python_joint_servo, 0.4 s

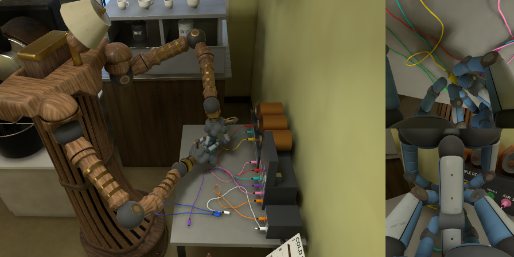R joints 32 65 -118 109 -60 -26 -106, 610 224 132, 43 90 -5, 63 -34 -70, 9, tips 0 -17 178, 16 1 179, 2 11 181, -11 1 177. L joints 45 107 -113 117 86 -71 -133, 623 254 135, 9 19 -98, 91 -41 0, 23, tips 0 21 162, 142 0 161, 0 -21 163, -136 0 166. Torso joints 351. Base. Camera 950 -1029 1328, -27 72 -64, 95 31 -5
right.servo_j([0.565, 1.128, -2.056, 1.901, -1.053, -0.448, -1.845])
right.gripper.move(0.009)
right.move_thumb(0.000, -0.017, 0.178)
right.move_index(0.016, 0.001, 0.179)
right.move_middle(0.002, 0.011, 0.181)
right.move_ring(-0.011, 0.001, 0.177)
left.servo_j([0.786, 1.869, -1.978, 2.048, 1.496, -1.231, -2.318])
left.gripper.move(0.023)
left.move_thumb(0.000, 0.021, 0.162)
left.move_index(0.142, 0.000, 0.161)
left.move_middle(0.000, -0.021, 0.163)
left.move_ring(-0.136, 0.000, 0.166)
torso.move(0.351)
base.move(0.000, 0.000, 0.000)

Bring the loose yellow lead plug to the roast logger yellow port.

right.servo_j([0.564, 1.123, -2.055, 1.898, -1.060, -0.447, -1.843])
right.gripper.move(0.000)
right.move_thumb(0.000, -0.005, 0.171)
right.move_index(-0.004, 0.000, 0.167)
right.move_middle(0.000, -0.014, 0.164)
right.move_ring(0.007, 0.000, 0.166)
left.servo_j([0.837, 1.882, -1.964, 2.019, 1.519, -1.225, -2.404])
left.move_index(0.146, 0.000, 0.158)
left.move_ring(-0.150, 0.000, 0.153)
